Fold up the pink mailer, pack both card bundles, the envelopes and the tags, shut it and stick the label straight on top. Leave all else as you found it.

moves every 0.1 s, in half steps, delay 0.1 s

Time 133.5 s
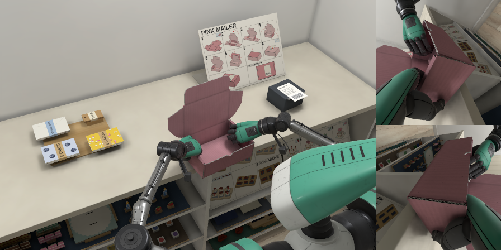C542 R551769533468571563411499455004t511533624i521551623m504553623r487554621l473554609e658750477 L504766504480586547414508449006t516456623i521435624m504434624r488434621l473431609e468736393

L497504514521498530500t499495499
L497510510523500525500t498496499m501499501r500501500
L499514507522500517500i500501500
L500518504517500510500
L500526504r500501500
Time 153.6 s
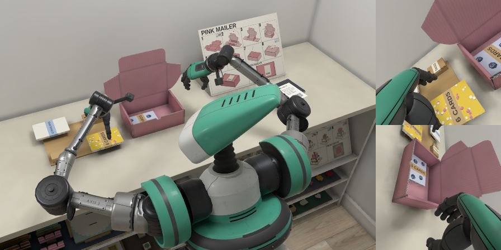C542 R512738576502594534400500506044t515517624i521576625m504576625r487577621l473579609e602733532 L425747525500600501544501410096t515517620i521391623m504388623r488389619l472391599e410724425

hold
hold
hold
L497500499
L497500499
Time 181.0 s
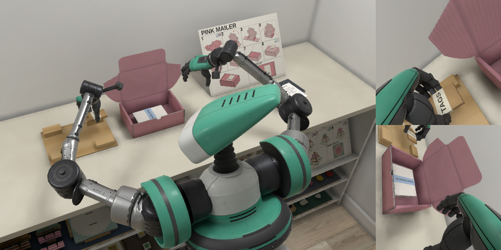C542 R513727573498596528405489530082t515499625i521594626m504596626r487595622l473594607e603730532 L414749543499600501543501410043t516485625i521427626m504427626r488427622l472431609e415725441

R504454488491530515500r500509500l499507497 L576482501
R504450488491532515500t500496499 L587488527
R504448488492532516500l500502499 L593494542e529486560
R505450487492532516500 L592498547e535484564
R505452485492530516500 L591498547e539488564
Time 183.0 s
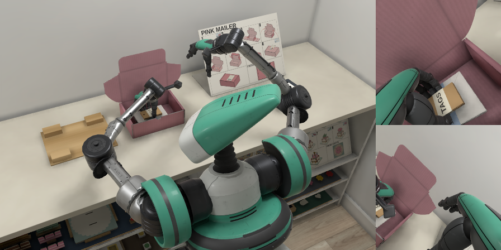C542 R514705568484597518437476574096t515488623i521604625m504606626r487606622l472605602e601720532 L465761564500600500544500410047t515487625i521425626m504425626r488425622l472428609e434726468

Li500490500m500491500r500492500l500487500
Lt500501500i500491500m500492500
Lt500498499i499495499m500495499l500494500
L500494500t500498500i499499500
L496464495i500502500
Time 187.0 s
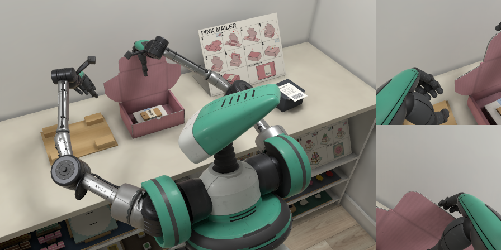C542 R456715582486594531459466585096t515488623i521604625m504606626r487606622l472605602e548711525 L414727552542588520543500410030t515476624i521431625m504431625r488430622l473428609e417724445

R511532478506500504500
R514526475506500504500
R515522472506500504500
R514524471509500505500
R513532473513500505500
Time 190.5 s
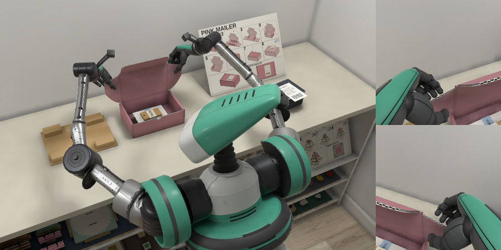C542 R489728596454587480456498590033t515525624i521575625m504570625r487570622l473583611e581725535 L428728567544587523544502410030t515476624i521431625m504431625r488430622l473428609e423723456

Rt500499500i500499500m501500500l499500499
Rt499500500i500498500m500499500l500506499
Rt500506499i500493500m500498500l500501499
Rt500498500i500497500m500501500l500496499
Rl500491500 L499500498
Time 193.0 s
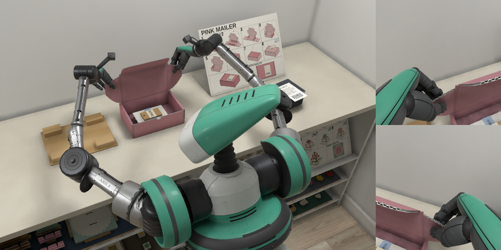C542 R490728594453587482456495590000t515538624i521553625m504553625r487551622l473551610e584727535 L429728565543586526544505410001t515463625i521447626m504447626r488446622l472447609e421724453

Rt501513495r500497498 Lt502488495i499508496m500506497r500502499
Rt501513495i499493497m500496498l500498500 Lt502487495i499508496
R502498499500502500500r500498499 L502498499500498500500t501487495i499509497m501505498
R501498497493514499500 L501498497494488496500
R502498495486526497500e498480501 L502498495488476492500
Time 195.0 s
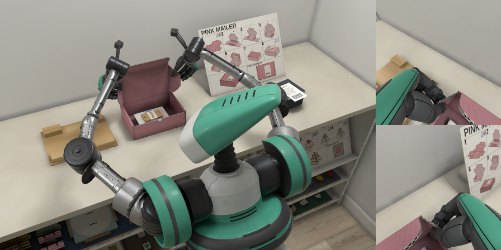C542 R490729585442581505546529584000t515538624i521552625m504553625r487552622l473549610e578720535 L436729559533581549594471484000t515463624i521449625m504448626r488447621l473451609e424717456

R495512476495534515500e503506501 L520510490510466487500
R493514477496532517500 L520512492512466487500
R491516478499532518500 L521512494514468488500
R491518478499532520500 L519514494515468489500e496508495
R491520478502528521500 L519518492517470489500t504484495r500501500
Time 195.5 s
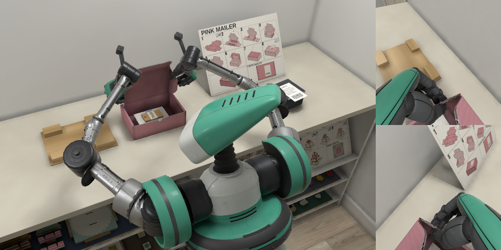C542 R490730581435572525566536566002t515536624i521552625m504554625r487552622l473549610e578722535 L440730557521572566592463510002t515464624i521449625m504446626r488447621l473451609e424719456

R495526476510518520500 L517522489522480495500
R498532475518506518500 L515528485527492502500
R503538475526498515500 L513534484528500510500
R504540477529496512500 L512536482528504517500t505483495i500504499r500502499
R503540481531494502500e535522496 L510536483522506523500
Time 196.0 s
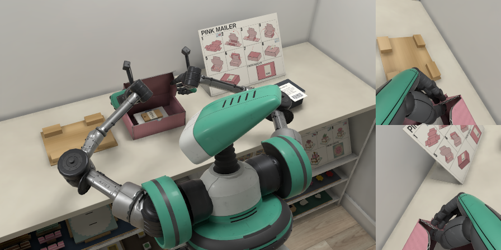C542 R491734575430556545568534564004t515535624i521552625m504554625r487553622l473549610e584728535 L443734552509556582593465514002t515465624i521449625m504446627r488446622l473451609e420724451

R504536483530494494500e524512496 L509532485515506526500i499505498m500509496r500503499
R500526489517496495500e513508499 L506522493507504517500
Rt503515495i500494497m501493497e504508500 L503514501
R493512503
L500504504499502498500
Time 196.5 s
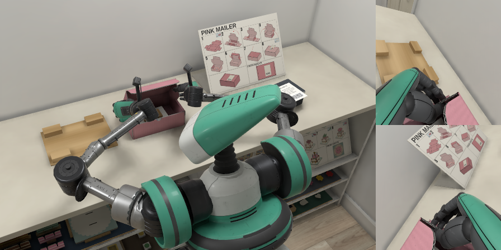C542 R493738572430548553568521570001t515537624i521552625m504553625r487552622l473549610e589731535 L444738549502548588597479509001t516463624i521448625m504446626r488447621l473451609e417727446

hold
hold
hold
B495496500
B486488500
B476480500
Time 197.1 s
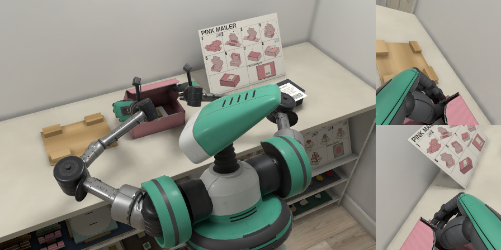C542 R493738572431548553568521570001t516537624i522552625m505553625r487552622l473549610e590731535 L444739549502548588597479509001t516463624i521448625m504446626r488447621l473451609e418727446

B468473499
B461468499
B457465500
B456464500
B458464500
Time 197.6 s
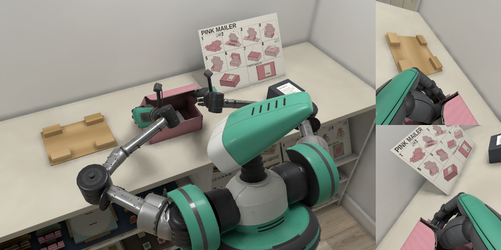C542 R514738563431548553568521570001t516537624i522552625m505554625r487553622l473549610e610731525 L465739540502548588597479509001t516463624i521448626m504446627r488447621l473451609e438727436

Lt503486496i500507498m501509496r500503499 B462468499
B468473499
B476480500
B486489501
hold
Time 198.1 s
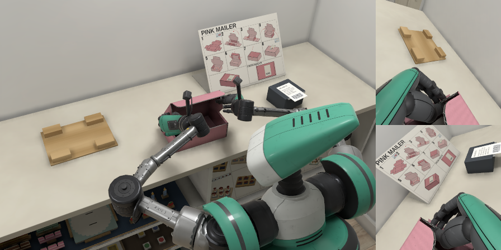C542 R537738553430548553568521570001t516537624i522552625m505554625r487552622l473549610e633731515 L488739530502548588597479509001t516463624i521448626m504446627r487447621l473451609e460727427

hold
hold
Rt501514496i499494498m500492496
hold
hold
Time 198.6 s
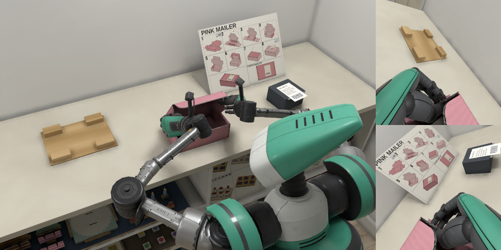C542 R537738553431548553568521570001t516537624i522553625m504553625r487552622l473549610e634731515 L489739530502548588597479509001t517463625i522448626m505447627r487447621l473451609e462727426

Lt501486495m500509495
hold
hold
R500500500500500500500 L500500500500500500500
hold
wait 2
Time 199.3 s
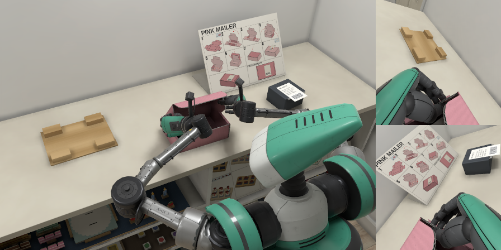C542 R538738553431548554569520570001t516537624i521552625m504553625r487552622l473549610e634731515 L489739530501548588597480509001t516463624i521448626m504447626r487448621l473451609e462727426

R500500500500500500500
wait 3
Rt501511497i499496499m500494497r501498499
Rt500504499i500499499m500498499r500499500 Lt501489496i499504498m500507496
Rt500499500i500501500m500501500r500501500 Lt501490497m500507497
Rt500499500i500501500r500501500l500502500 Lt501491498i499503499
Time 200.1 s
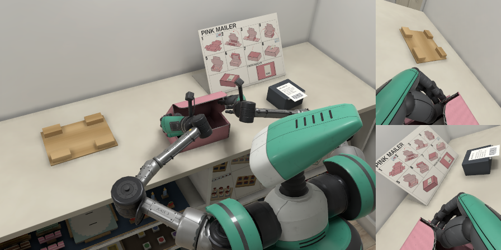C542 R538738553432548555569519569002t515536624i521553625m504554625r487553622l473549610e633731515 L489739530502548588597480509001t516464624i521448626m503447626r487448621l473451609e462727426

Rt500498500i500502500m500502500r500502500l500503500 Li500503499m501506497
Rt500498500i500502500m500503500r500503500l500504500 Lt501491498
Rt500494500i500508500m500508500r500504500l500506500 Lm501507497
Rt500490500i500513500m500512500r500515499l499515500 Lt501492497
Rt500485500i500516500m500515500r500518500l500518500
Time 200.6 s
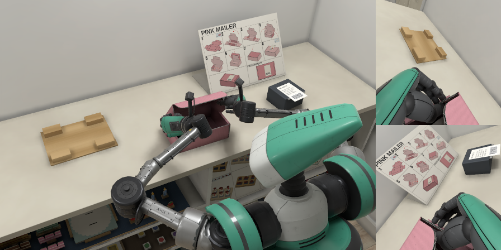C542 R537738553431548554569520570014t515531625i521559625m504560625r487558622l473555609e634731515 L489739530502548588597480509002t516464625i521448626m504447626r487448621l473451609e462727426

Rt500483500i500518500m500516500r500519500l500520500
Rt500482500i500518500m500517500r501512500l500521500 Lt500492498i500502499
Rt500489500m500512500r500512499l501514500 Lm501506497
Rm500507500
Rr500505500l500503499
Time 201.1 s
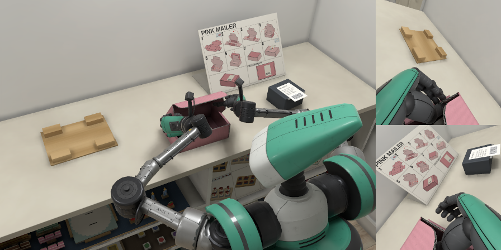C542 R537738553431548554569520570060t515509625i521584625m504584625r487583622l473585610e634731515 L489739530502548587597480509002t516465624i522448625m504448626r487448621l473451609e462727426

hold
hold
Rl500501500
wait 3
R501498497
R505496487498498501500
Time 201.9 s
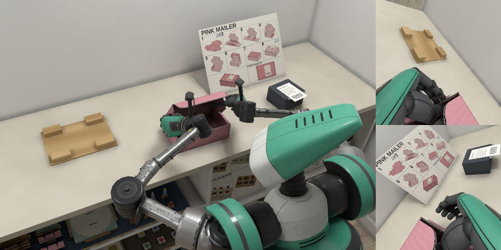C542 R537738553431548554569520570062t515508625i521585625m504585625r487586622l472588609e634731515 L489739530502548587597480509002t516465624i522448625m504448626r487448621l473451609e462727426

R511494474
R518488460
R524484453499498498500
R526478459501490487500e523480497
R524474469502484473500
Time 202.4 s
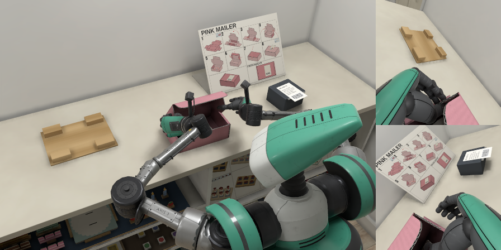C542 R542735544431550552568520571062t515508625i521585625m504585625r487586622l472588609e636731514 L489739530502548587597480509002t516465624i522448625m505448626r487448621l473451609e462727426

R521472478502480467500
R522472485502480467500
R521470487502480467500
R520470490502480467500
R518470491502480469500
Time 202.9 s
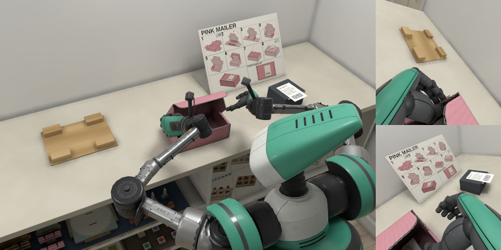C542 R548728538440568542557500582062t515508625i521585625m504585625r487586622l472588609e641724514 L489739530502548587597480509002t516465624i522448625m505448626r487448621l473451609e462727426

R515470489502478469500
R509468490502476469500
R501464493499476470500e500468496
R495460493496474474500e496466495
R490458496493472477500
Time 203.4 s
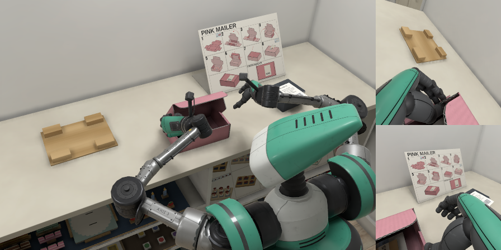C542 R551721536453583531536486592062t515508625i521585625m504585625r487586622l472588609e643716512 L489739530502548587597480509002t516465624i522448625m505448626r487448621l473451609e462727426

R484456498493470477500
R480456498493470477500
R471462499493470477500
R461466501493470477500
R450472499497470477500
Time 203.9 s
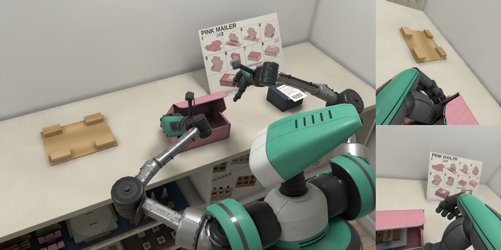C542 R546710534466593513506488599062t515508625i521585625m504585625r487586622l472588609e637709512 L489739530502548587597480509002t516465624i522448625m505448626r487448621l473451609e462727426

R439476499502470478500
R428482499504470477500
R422488499504470479500e427474486
R419496498502470480500e428476482
R420502500502470480500e429482479
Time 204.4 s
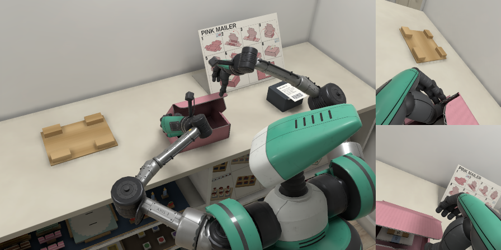C542 R529706534485599506476490597062t515508625i521585625m504585625r487586622l472588609e619702510 L489739530502548587597480509002t516465625i522448625m505448626r487448621l473451609e462728426

R427516506502478484500
R434530508502484488500
R444544510501490491500
R456546509500492494500
R473544502
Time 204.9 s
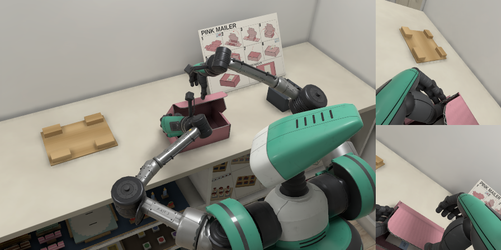C542 R511712535497600505459495591062t515508625i521585625m504585625r487586622l472588609e602701505 L489739530502548587597480509002t516465625i522449625m505448626r487448621l473451609e462727426

R485540495 Lt500493499m500504498r500501500
R495530493 Lt500498499i500501500m500501499r500501500
R500518496500500500500 Lt500501500i500499500m500499500r500499500l500499500
R501508497 Li500499500m500499500r500499500l500498500
L502498499t500502500i500497500m500498500r500498500l500497500
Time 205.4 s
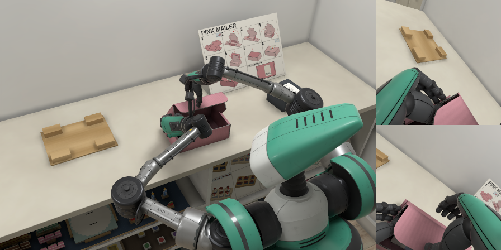C542 R509720535498600504458495591062t515508625i521585625m504585625r487586622l472588609e600705506 L489739530502548587597479509004t516466625i522448625m504447626r487448621l473451609e462727426

L511496485t500502500i500497500m500497500r500497500l500497500
L520492470500502500500t500505500i500492500m500492500r500492500l499493500
L521490461498506501500t500510500i500487500m500491500r500489500l499483500
L515490462495510504500t500514500i500486500m500486499r500486500l499481500
L501492470489518511500t500516499i500482500m500485499r500484500l500479500
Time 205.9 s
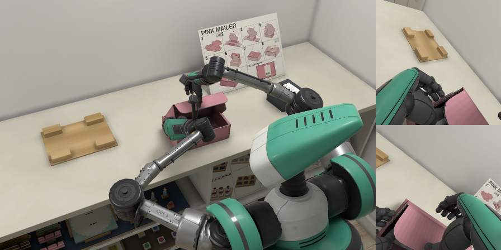C542 R509720535498600504458495591062t515508625i521585625m504585625r487586622l472588609e600705506 L492738523504549587598480507022t515474625i522437625m504437626r487437621l472437610e461727424

Rt501500499 L487496479485524517500t500517499i499482500m500483499r500482500l501484500
L475500486482528518500t500512500i499486500m500485500l501487500
L469500489482528518500t500506500r500491500
Rt501500500 L467500492482528520500t500501500i500497500l500496500
L469502493482528520500l500497500
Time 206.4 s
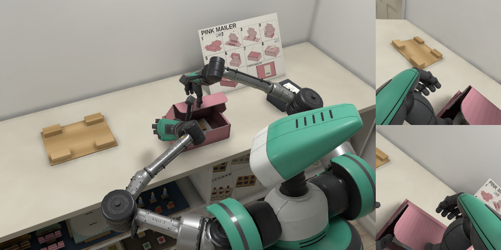C542 R509720535498600504458495591062t515508624i521585625m504585625r487586622l472588609e600705506 L488738518514562577599495486062t515493624i521416625m504415625r487416621l473414610e457726413

L469502493482528520500
Rt501500501 L468500491482528520500e495488465
L468500491484528519500l500498499
L469502493484528519500
L473504498482528520500
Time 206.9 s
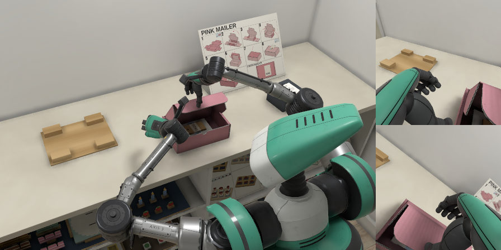C542 R509720535498600504458495591062t515508624i521585625m504585625r487586622l472588609e600705506 L480739516519577561592508461063t515492624i521415625m504415625r487415621l473412610e455724404

L476504504482528518500l499498499
L479506511485530515500l499498499
L482508518489534511500l499498499
Rt501500500 L487512527492536507500
L490514534493536505500
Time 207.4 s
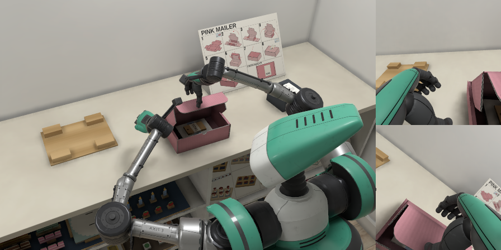C542 R509720535498600504458495591062t515508625i521585625m504585625r487586622l472588609e600705506 L474741518523587544575513435063t515492624i521415625m504415625r487415621l473415610e455724402

L491514541493538505500
L494514543495538504500
L494516543495538504500e508500540
L494516543495538504500
L494516543495538504500
